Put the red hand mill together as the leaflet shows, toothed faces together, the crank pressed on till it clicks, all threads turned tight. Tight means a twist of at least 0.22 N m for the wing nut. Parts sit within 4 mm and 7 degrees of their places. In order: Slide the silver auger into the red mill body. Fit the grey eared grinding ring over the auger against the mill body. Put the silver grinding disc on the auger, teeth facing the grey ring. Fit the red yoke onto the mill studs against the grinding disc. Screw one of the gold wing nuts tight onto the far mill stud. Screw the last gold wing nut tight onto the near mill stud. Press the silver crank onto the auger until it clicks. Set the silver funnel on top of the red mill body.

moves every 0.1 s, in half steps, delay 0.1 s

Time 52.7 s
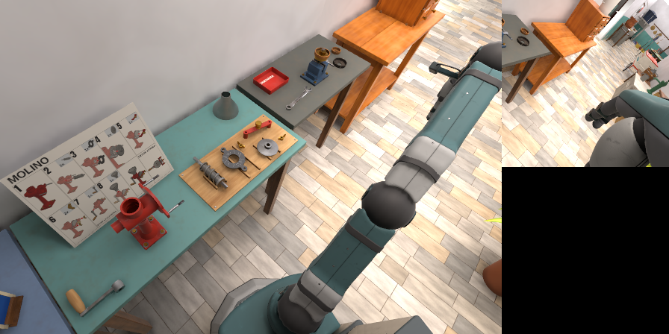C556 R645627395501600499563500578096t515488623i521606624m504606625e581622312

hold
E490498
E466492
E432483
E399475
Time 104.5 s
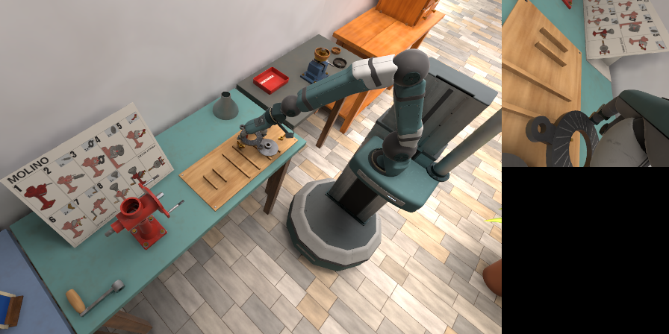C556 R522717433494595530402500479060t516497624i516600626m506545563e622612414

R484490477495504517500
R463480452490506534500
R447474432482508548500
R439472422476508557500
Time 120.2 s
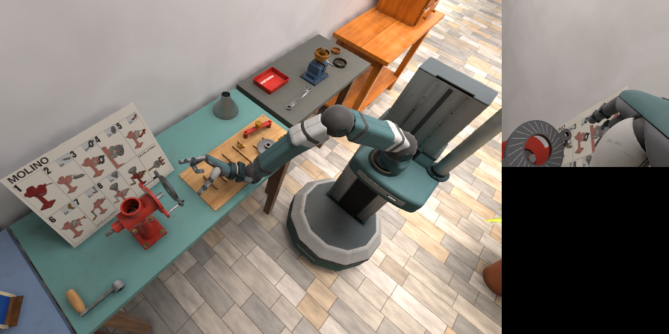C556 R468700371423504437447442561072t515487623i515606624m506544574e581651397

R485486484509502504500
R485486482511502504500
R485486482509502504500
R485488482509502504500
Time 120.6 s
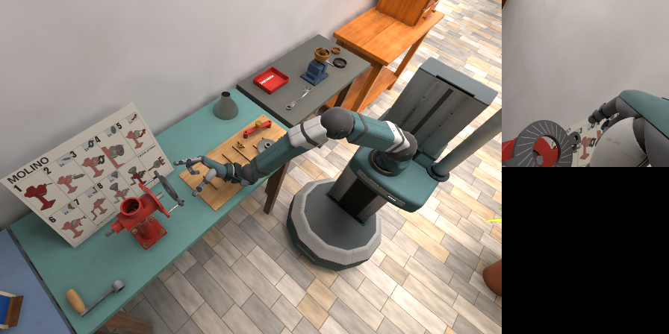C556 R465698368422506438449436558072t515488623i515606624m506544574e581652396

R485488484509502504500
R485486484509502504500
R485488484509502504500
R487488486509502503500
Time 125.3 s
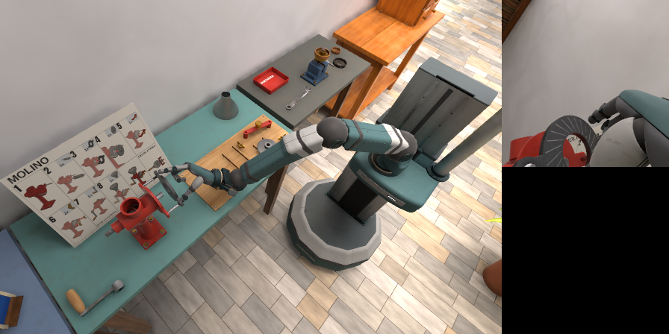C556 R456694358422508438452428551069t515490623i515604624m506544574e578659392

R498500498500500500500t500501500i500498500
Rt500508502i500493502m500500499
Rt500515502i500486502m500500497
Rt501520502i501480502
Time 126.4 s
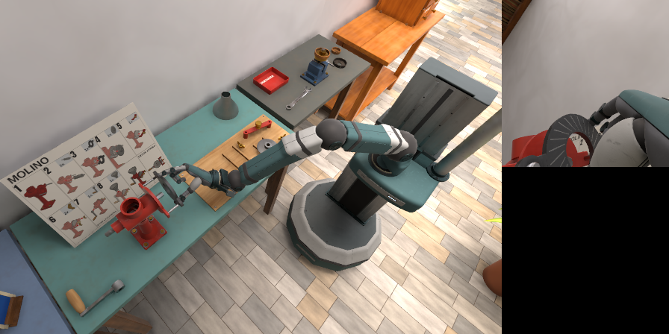C556 R455694357422508438452428551059t515497625i515598625m506544567e578660391

hold
R502498502m500500497
R505498505
R507498507
R505498507m500501499
hold
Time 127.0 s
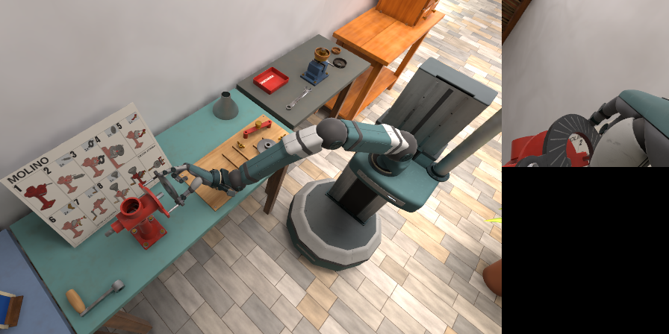C556 R455694358422508438452428551059t515497625i515597625m507544563e578659392

R500498502500500500500
hold
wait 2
R505498505
R510496510
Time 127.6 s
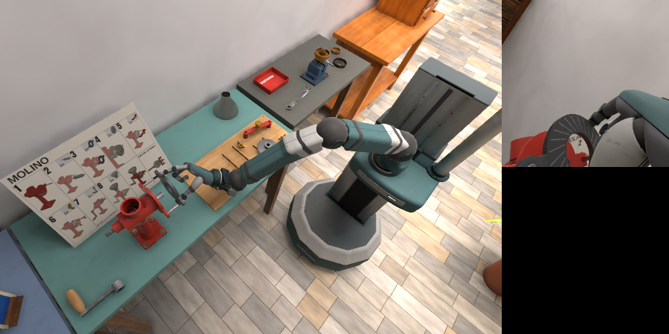C556 R456694358422508439452428551060t514496624i515597625m506545563e578659392

hold
R503498504500500500500
hold
hold
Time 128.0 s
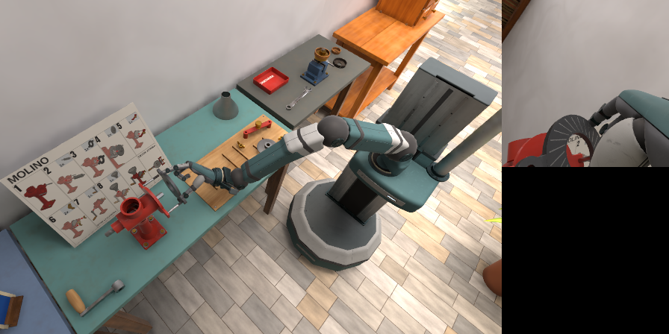C556 R457694360421508439453429551060t514496624i514597625m506545563e579658392

R505498503
R507498507
R505500507495498497500
R501504504490496492500
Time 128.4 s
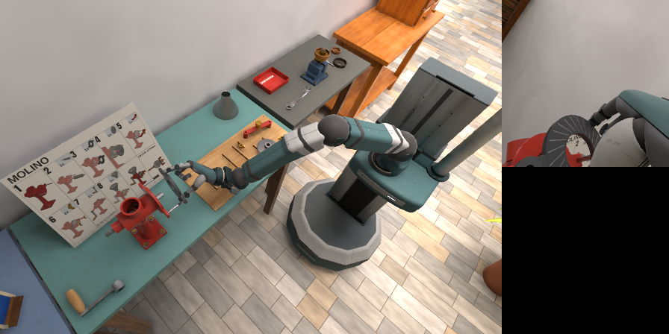C556 R458694360421508439452429552060t515496624i514597625m506545563e579657393

R500506502488496488500
R500506502490496490500
R500504502493498493500
hold
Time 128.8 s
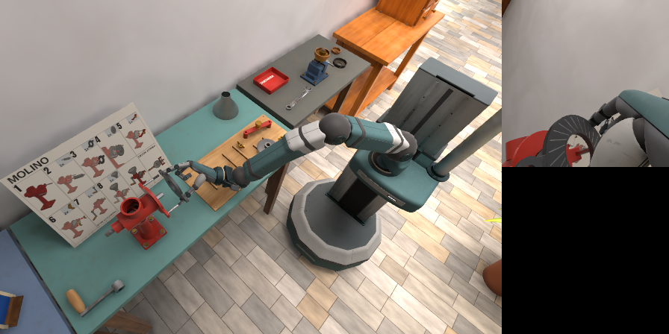C556 R458695361424509436446437555060t515496624i514597625m506545563e580656393

hold
hold
hold
hold
R502496500
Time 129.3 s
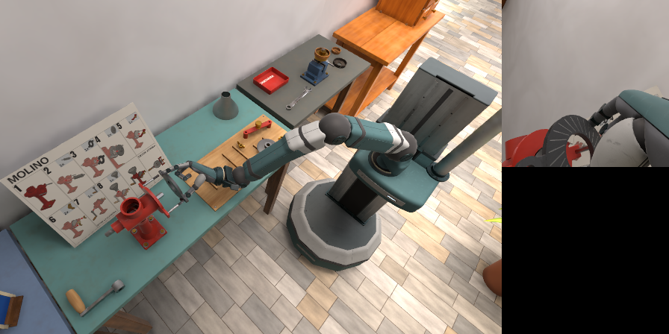C556 R458696361424509436445438556060t514496624i514597625m506545563e580656393

hold
hold
hold
R500498498
R499496496
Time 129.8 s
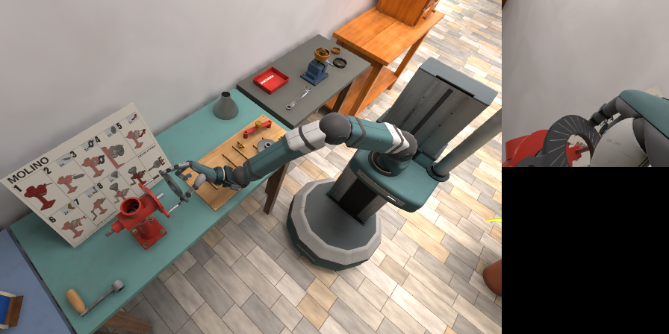C556 R458695361424509436445438556060t514496624i514597625m506545563e580655393

R497498492500500500500
R493498493
R493500493500500500500
R493498493
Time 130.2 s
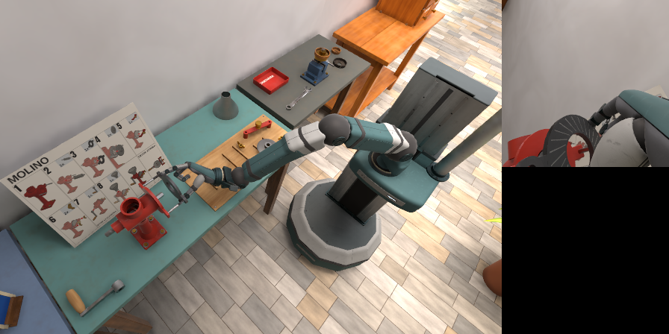C556 R457695359424509435445437555060t514496624i514597625m506545563e579656393

R497498494500500500500
R500498498
hold
hold
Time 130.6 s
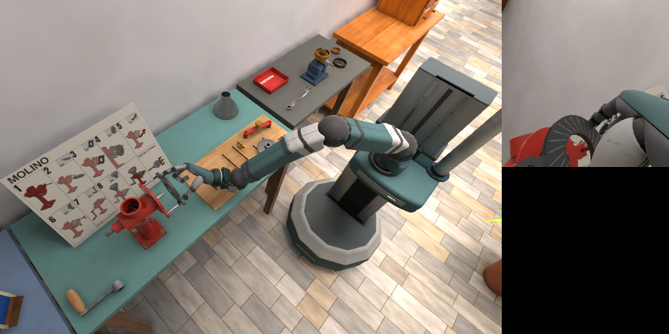C556 R456695358425509435445437555060t514496624i514597625m506545563e579657392

R488498488496498503500
R473498476495496505500
R468500467497496505500
R470498469498496502500
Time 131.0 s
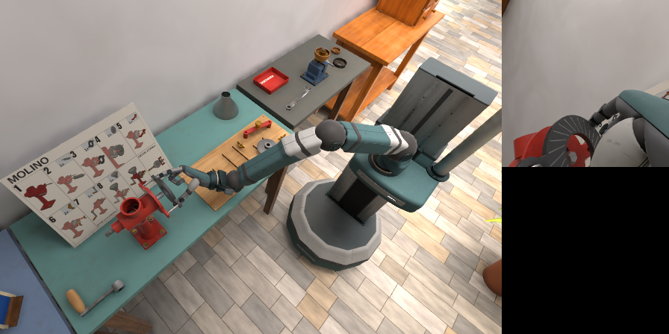C556 R452695355426506434445437555060t514496624i514597625m506545563e578661391

R475496474
R483498483500498500500t501515502i501487502
R490498490t500505501i500496501
R495498497t500499500i500501500
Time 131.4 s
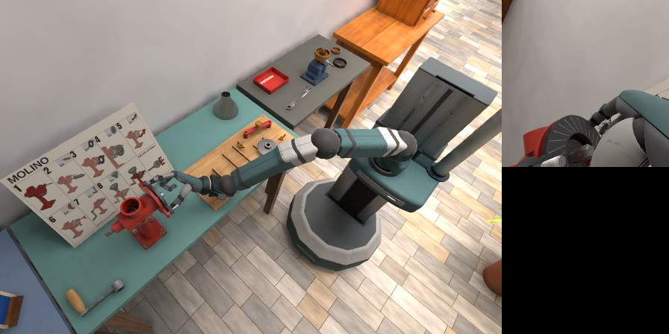C556 R447695350427506432444437555061t513495624i514597625m506545563e576670389

R498498498t500497500i500503500
Rt501496499i500505499
Rt502494499i501507498m500499505
Rt503495499m500498507
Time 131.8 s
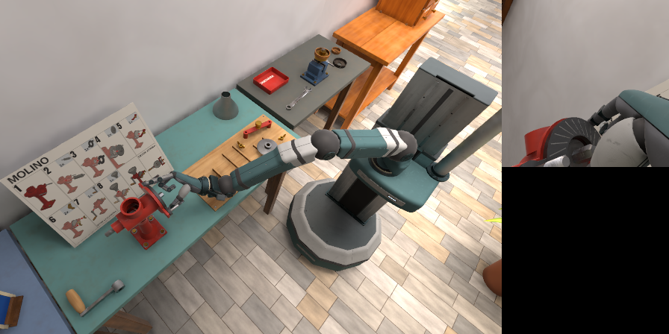C556 R447695349427506432444437554067t513491624i514601625m506545563e575670389

Rt502497499m500499509
Rt501500500
Rm500501504
Rm500500502
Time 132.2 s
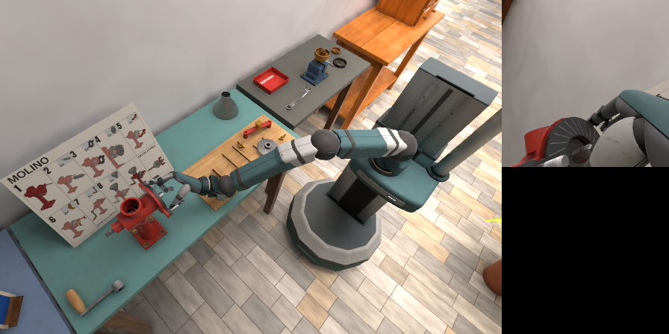C556 R447695349427506432444437555070t516487623i515601625m506543572e575670389

Rm500500502
hold
hold
hold
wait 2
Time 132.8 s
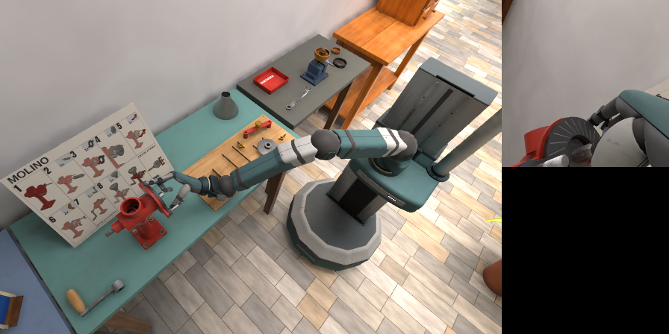C556 R447695349427506432444437555069t515488623i515601625m506543574e575670389

hold
hold
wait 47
R523502524500502500500
R547502548502506498500t500511502i500494501
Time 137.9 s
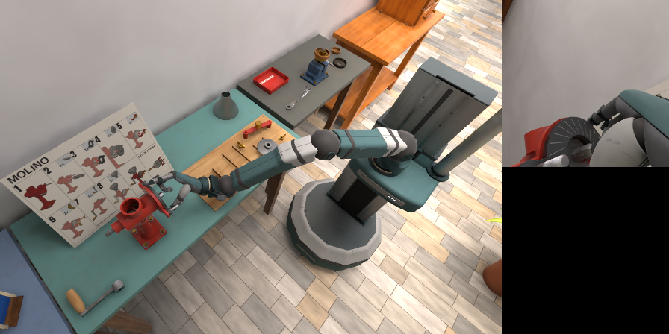C556 R447695350427506432444437555070t515488623i515602625m506543574e576668389

R569500569507510495500t500517502i500488501
R581504575514512489500i500490500
R590506581525516483500t499511500
R594508582533516478500t499510500i500494499
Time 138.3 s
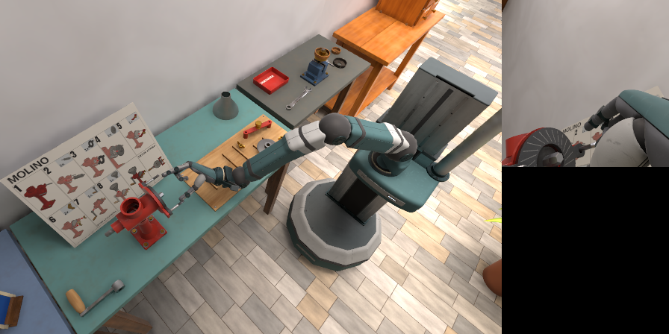C556 R460696363423512437445437555050t516502625i515591627m506543574e581653394

R596512582542516472500t500510500i500490500
R594516580547516467500t500511500i500489500
R594518580548512465500t500503500i500494500
R594518580548510463500t500503499i500496499m500500499
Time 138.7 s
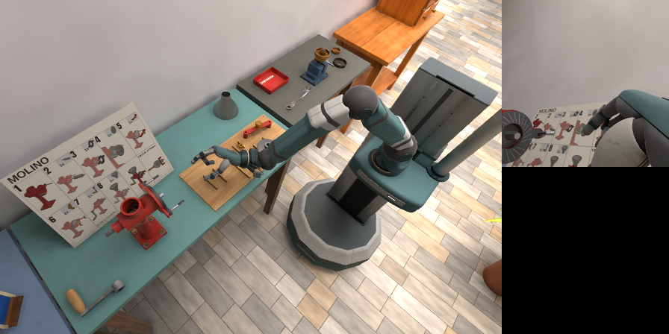C556 R482700383422546457438434541032t515515625i515580626m506543574e598627403

R592518581548508461500i500496500m499500500
R592518583547506459500t500502500
R592520581545502457500t500501500
R590520583543500458500t501508499i501491499m500500498
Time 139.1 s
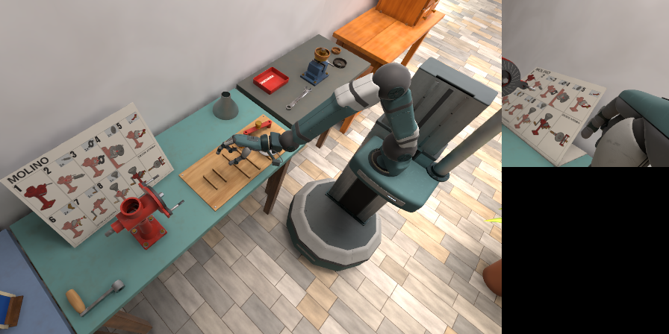C556 R502705401438576481422442524029t515516624i515576626m506543574e616615408

R588522584541498456500t500503500i500496500m501500500
R588522584538496454500t500501500i500501500
R583520578533496457500
R574518574527494460500i500503500
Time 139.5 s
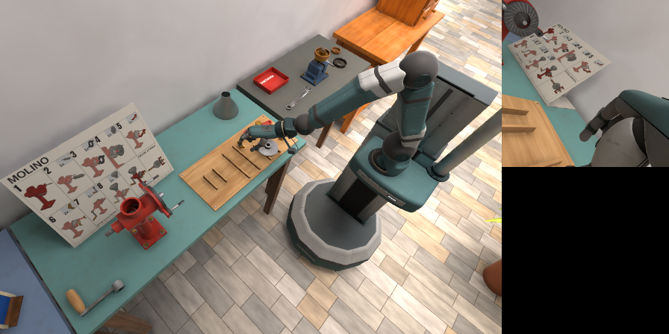C556 R519710416460592502409460510023t515520624i515572625m506543573e627610410

R565516565522494465500
R557516557519494470500
R547512548514494475500
R535510538511496480500
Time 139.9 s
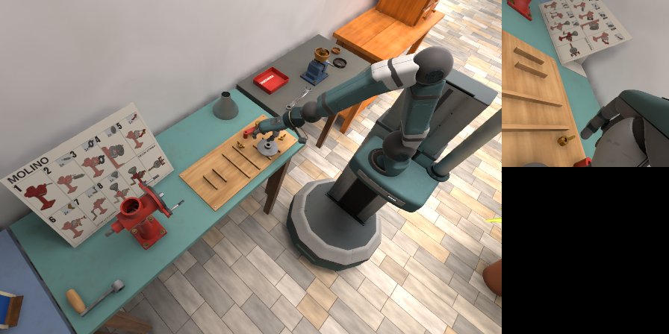C556 R533714429483597516402482501026t515519624i515575625m507543574e634607412

R520506523506498487500
R508502511
hold
hold
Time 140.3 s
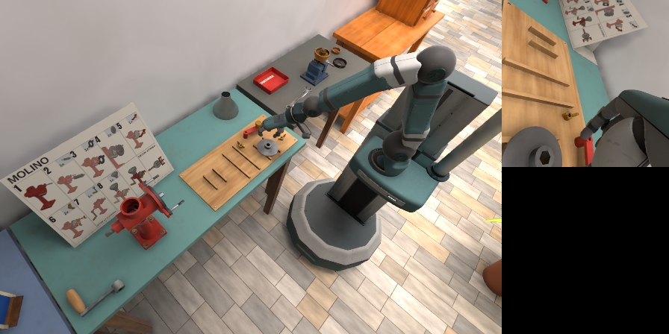C556 R539715435492598521400492499026t515519624i515575625m507543574e636607412

R504518491504494499500
R511538482508488501500
R511548482508488501500
R508546488504492501500
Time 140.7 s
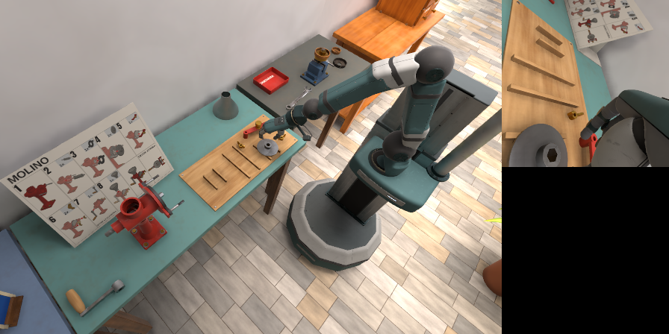C556 R540720433491597524401492493026t515519624i515575625m507543574e633608413

R503538493502496500500
R502528498t500505500i500495500
R500516500
R500508500t500505500i500495500
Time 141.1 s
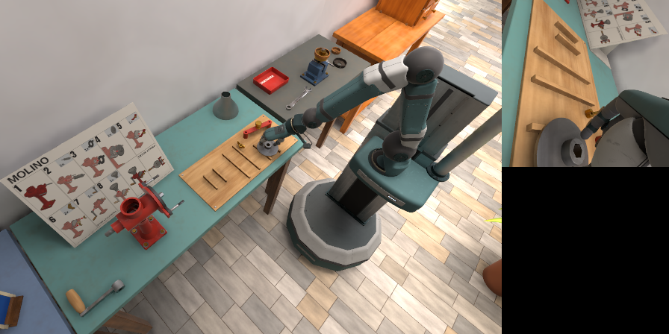C556 R541727432490596525401492490023t515520624i515573625m507543574e628609414

Rt501504500i500495500
Rt501504500i500495500
Rt501504500i500495500
Rt501505500i500501500
Rt501505500i500501500
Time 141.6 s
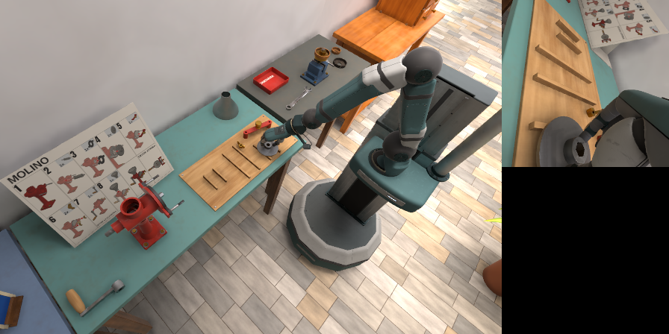C556 R541727432490596525401493490017t514524624i515569626m507543574e628609414

Rt501505500
Rt501505500
Rt501506500
hold
Rt502505499i500494499
R498502498t503513496i502485496m500500498
R498492498t503521493i503477493m500500497
R498474498t504524492i504476492m500500497
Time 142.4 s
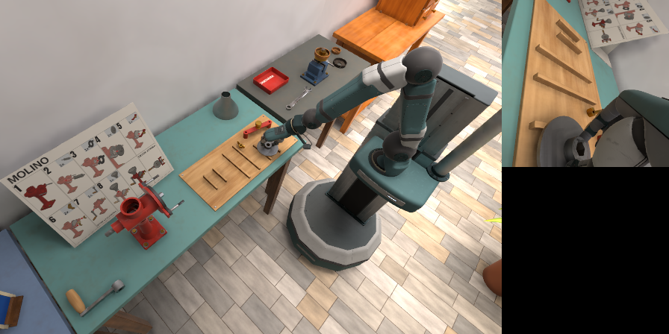C556 R541727432491596525401493490013t514528625i515568626m507543574e628609414

R495448495496502503500i503477492m500500497
R488432488491508506500t502524492m500500497
R464428472475520511500m500500497
R439436454460532515500m500500497
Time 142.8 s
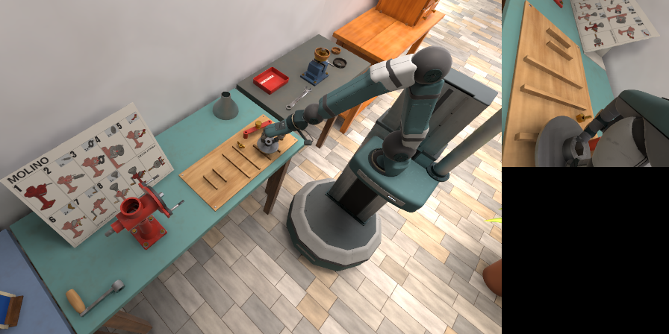C556 R540719430489597522401491493011t515529624i515566625m507543570e635607412

R422456441449540520500
R415470434443542521500m500500497
R414478430438542519500
R414480430436542518500t504524492m500500497
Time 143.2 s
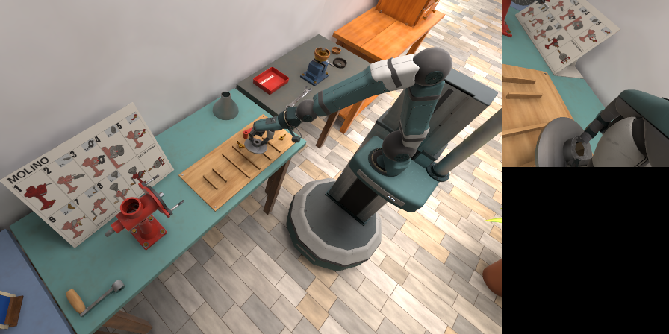C556 R524709418480598493405482524011t513529624i515566625m507543566e632608411

R416482430434542518500
R416482430432540516500
R416482430431538514500m500501499
R416482430431536513500
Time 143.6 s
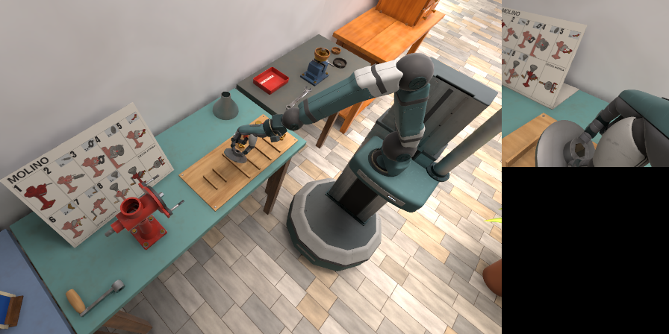C556 R503704401459579455421494562011t512529624i515566625m507543564e618614408

R416484430429536511500
R416486428429534511500
R413486426428532509500
R413486424432528506500
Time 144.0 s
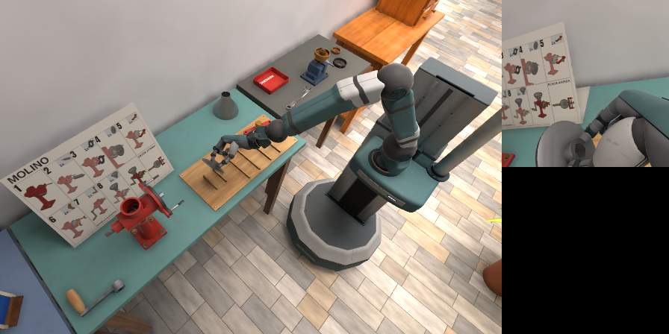C556 R487701387442552437437521574011t512529624i515566625m507544563e609619404

R415488424442520504500
R422492427456512502500
R431494433472506501500
R441496442484500501500
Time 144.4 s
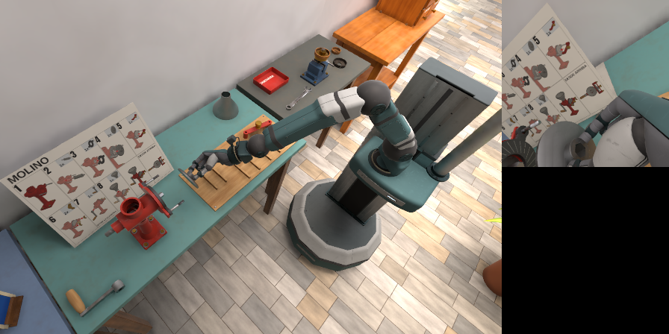C556 R467697369431520431447551568011t512529624i515566625m507544563e595632397

R451496454492498501500
R463498462t507523492m500501500
R480498479
hold
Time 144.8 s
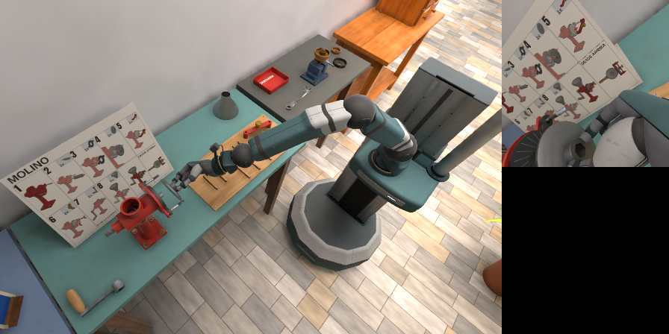C556 R457697360432517429447555564011t512530624i515566625m507545563e589639394

R500496500500500502500
hold
hold
R500498498492504501500
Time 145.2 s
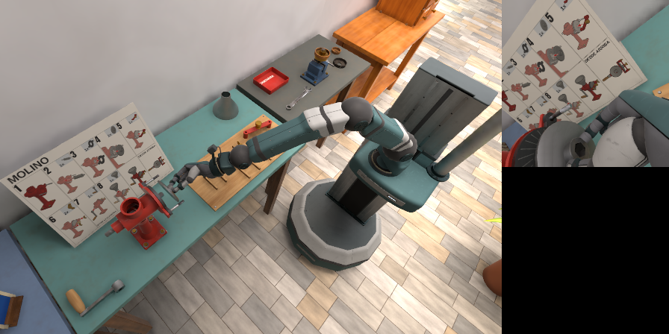C556 R457697360432517429446555564011t513530624i515566625m507545563e589639394

R497496496486506501500
R495496495482508501500
R495496495482508501500
R497498494482506501500
